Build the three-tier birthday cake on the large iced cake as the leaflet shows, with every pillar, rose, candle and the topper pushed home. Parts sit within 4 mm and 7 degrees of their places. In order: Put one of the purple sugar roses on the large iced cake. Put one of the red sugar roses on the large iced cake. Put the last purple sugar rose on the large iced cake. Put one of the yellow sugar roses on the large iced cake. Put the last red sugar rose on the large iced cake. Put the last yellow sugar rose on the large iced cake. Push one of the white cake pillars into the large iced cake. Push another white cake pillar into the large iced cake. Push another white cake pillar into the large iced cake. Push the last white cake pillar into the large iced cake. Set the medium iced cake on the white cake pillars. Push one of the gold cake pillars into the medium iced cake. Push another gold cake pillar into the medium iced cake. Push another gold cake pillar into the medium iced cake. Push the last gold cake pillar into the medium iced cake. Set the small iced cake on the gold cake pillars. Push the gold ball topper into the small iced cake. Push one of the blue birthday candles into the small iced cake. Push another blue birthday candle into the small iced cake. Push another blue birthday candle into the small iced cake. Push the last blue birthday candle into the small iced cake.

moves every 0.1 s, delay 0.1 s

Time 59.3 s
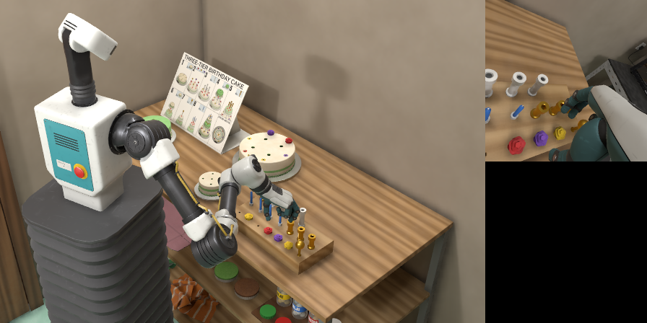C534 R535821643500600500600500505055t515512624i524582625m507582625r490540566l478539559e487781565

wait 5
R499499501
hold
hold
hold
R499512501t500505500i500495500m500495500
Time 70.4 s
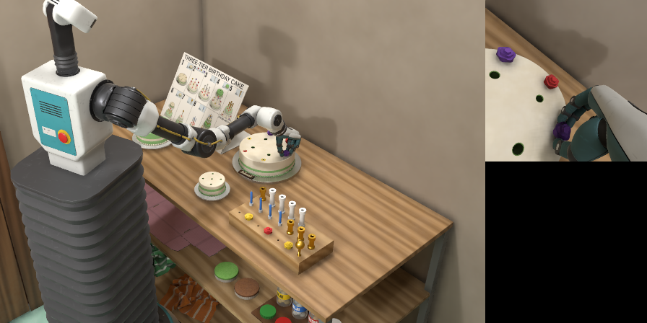C534 R546834757501600500574500568022t514526624i523562625m506563625r490542558l478541553e467779688

hold
hold
Rt501505499i500498500m500498499
Rt500502500i500499500m500499500
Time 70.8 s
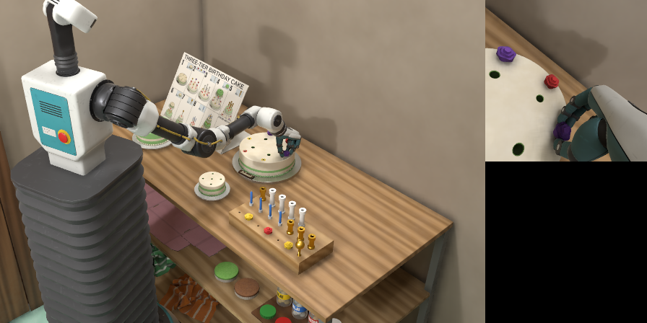C534 R546834757501600500574499568022t514526624i523562625m506563625r490542559l478541553e467779688

R499497500t500499500i500501500m500501500
Rt500497500i500503500m500503500
Rt500495500i500505500m500505500
Rt501495500i500508500m500508500r500500502l500498502
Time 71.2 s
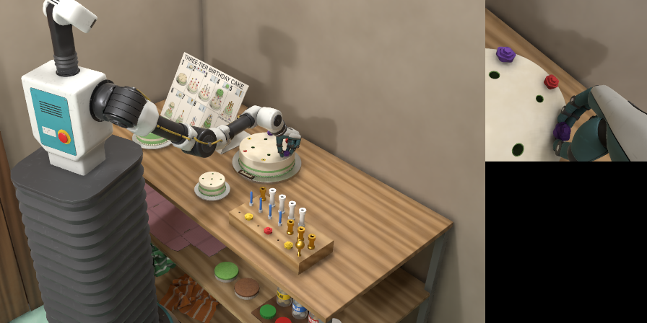C534 R546834757501600500574500568026t513524625i524564625m506566626r490542559l479541553e467778688

Rt501498500m500506500r500500503l500498503
R498498499t501500500r500498505l500499502
R498492499t501492500i500510500m500509500l500500502
R498480499t501491500i500510500m500510500r500498503
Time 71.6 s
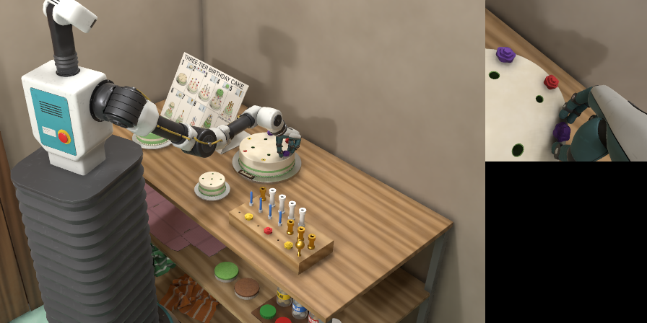C534 R546834757501600500574500568037t514521625i524572625m506573626r490541563l478540555e467779688

R495474490500503500500r500500502l500500502
R488476474500509500500r500500502
R482483458500514500500l500500502
R478486449500517500500
